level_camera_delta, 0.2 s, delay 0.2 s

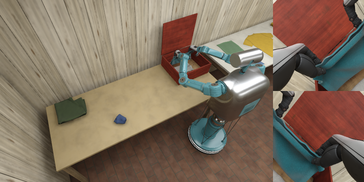R 573 1270 1566, -21 91 35, -48 -41 78, 3, tips 15 35 126, 20 54 126, 5 53 127. L 407 1270 1490, -12 91 39, 28 41 -87, 4, tips 16 -32 125, 20 -51 126, 4 -52 125. Base. Camera 2299, -3 78 62, 100 4 0

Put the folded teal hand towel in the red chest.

R485533529507500504497t501524491i499485494m500492496 L485532529507500502496t502476492i499515494m501506497 B500500500
